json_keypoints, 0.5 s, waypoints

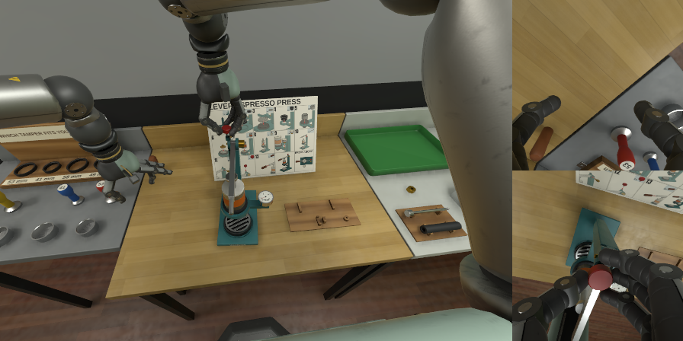R 573 16 328, 0 -4 -100, 32 -95 4, 20, tips 0 -17 144, 23 11 144, 0 20 147, -23 8 145. L 547 304 147, 3 1 -100, -64 77 -1, 74, tips 0 47 145, 23 -102 129, 0 -45 146, -23 -101 131. Base. Camera 134 -8 642, 66 -9 -74, -13 -99 0
{"right": {"points": [573.0, 20.6, 447.9, 566.7, 34.7, 327.3, 579.5, -2.7, 328.7], "thumb": [0.0, -17.1, 144.0], "index": [23.0, 10.5, 144.5], "middle": [0.0, 20.1, 146.7], "ring": [-23.0, 8.5, 144.6]}, "left": {"points": [543.3, 303.2, 266.9, 516.9, 340.6, 146.4, 577.0, 267.7, 147.6], "thumb": [0.0, 47.0, 145.1], "index": [23.0, -102.4, 129.3], "middle": [0.0, -45.2, 146.4], "ring": [-23.0, -100.9, 130.7]}, "base": [0.0, 0.0, 0.000]}

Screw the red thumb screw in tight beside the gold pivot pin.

{"right": {"points": [572.7, 20.6, 435.8, 569.1, 26.4, 315.4, 576.6, 2.9, 316.6], "thumb": [0.0, -9.3, 141.0], "index": [23.0, 10.4, 144.5], "middle": [0.0, 7.0, 142.6], "ring": [-23.0, 9.3, 144.7]}, "left": {"points": [543.4, 303.2, 267.0, 516.8, 340.7, 146.4, 577.2, 267.6, 147.6], "thumb": [0.0, 46.8, 144.8], "index": [23.0, -102.8, 128.8], "middle": [0.0, -46.1, 146.3], "ring": [-23.0, -103.2, 128.5]}}
